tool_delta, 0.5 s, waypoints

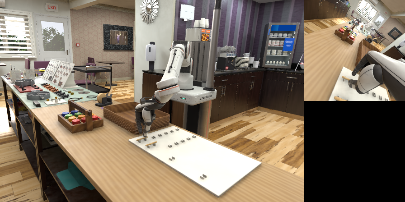R -32 406 949, -5 100 4, -56 -6 82, 6, tips 21 46 177, 22 86 178, 9 62 105, -14 57 94, -30 56 85. Base. Camera 1248, 1 25 97, 100 -3 0

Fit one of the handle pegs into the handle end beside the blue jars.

R500498523500499500499t500501500i499500500m499500500r500500501l500500500 B500500500
